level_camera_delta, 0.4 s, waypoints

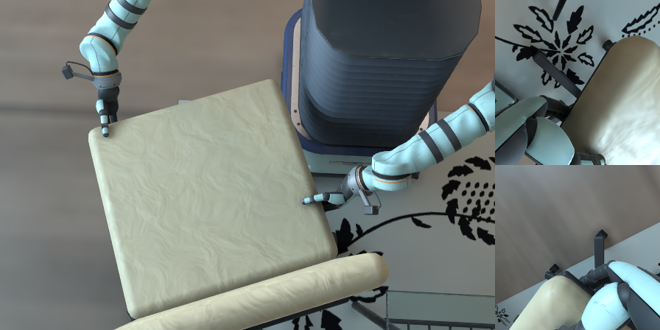R -332 1367 575, 11 10 -99, -2 100 10, 57, tips 13 6 105, 16 77 107, 3 74 106. L 108 1354 415, -99 13 -9, -13 -99 0, 57, tips 18 -13 105, 18 -83 103, 6 -82 105. Camera 1807, -1 94 35, 100 1 0

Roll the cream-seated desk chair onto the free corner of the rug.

R501499512501501500485t505540490i499488501m500486497 L503495516501502499485t497470491i499533499m498523497
